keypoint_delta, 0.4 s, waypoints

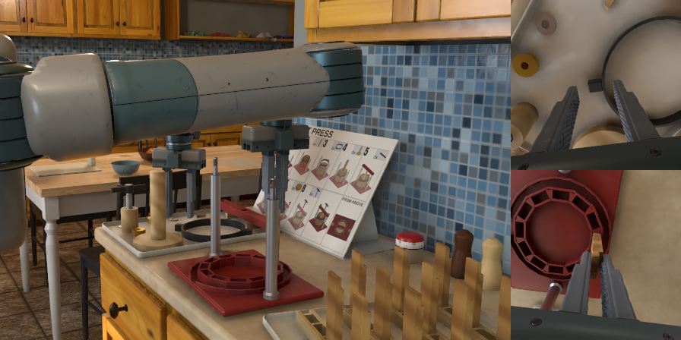R 42 292 1185, 0 100 0, 89 0 46, 13. L -191 390 1510, 0 100 0, 97 0 -24, 46. Base. Camera 443, 0 18 98, 100 -1 0

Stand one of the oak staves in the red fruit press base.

R501521500510501505488501493 L500500500 B500500500
